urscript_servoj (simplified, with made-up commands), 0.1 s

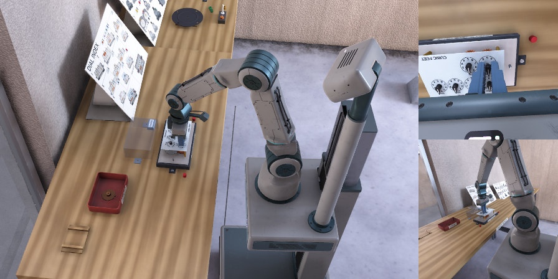R joints -3 12 -26 126 7 44 -25, 411 -134 88, -1 0 -100, 6 100 0, 9. Torso joints 486. Base. Camera 309 1080 1489, 0 -66 -75, -100 -2 2
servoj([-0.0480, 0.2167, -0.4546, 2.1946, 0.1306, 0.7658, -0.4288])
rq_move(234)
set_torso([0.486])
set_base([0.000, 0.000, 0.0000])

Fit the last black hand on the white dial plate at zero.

servoj([-0.0437, 0.2265, -0.4514, 2.2003, 0.1380, 0.7509, -0.4362])
rq_move(255)
set_base([0.000, 0.000, 0.0002])
